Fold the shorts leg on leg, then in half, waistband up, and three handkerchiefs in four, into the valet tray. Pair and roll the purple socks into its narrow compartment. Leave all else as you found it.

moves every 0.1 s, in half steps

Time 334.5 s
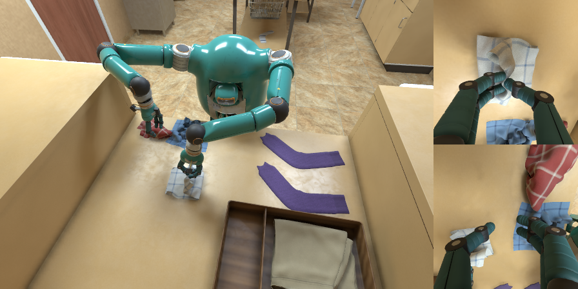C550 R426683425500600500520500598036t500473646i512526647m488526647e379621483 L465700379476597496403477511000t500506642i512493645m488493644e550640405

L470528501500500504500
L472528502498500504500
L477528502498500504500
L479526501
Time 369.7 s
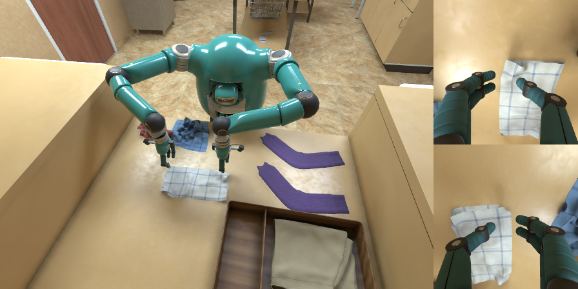C550 R440703398500600500512500599034t500473646i512525647m488525647e393633454 L501703391501600500486500401035t500527646i512475646m488475646e574633403

hold
R508516502t500502500m500499500e505500494 L496516500500504500500t500499500
R516530504500498500500t500503500i500497500m500497500 L489530499500508500500t500495499i500503500m500503500
R519538503t500505498i500497499m500496499 L489540499500508500500t500497500
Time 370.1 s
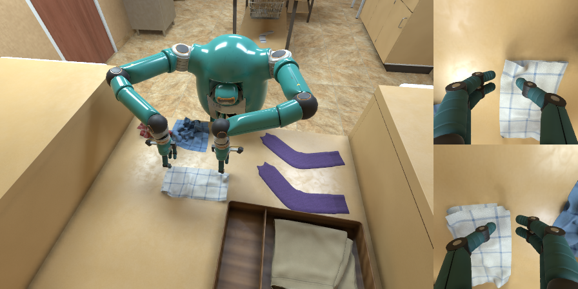C550 R441706398500600500512500599033t500474646i512525647m488525647e394634453 L501706391501600500484500401034t500526646i512475646m488475646e573635403

R513540502500498500500t500502500i500498500m500498500 L492540498500508500500t500494498i500504499m500505499
R506542501i500499500 L496542500502506501500t500486495i500510497m500510497
R502538501 L497538501t500498500i500501500m500501500
R500522500 L500524500t500505502i500498501m500498501
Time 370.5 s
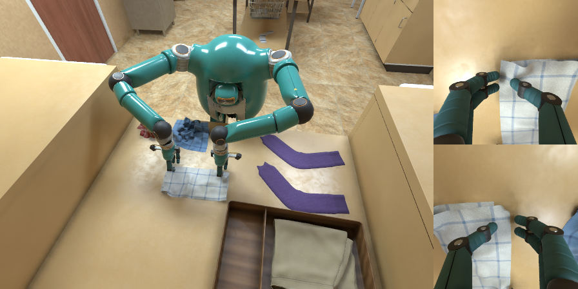C550 R444715399500600500511500599028t500477646i512522646m488522647e395638452 L499715391500600501479501402016t500515643i512482645m488482645e571641403

R500508500 Lt500508503
hold
hold
hold
R500502500 L500504500
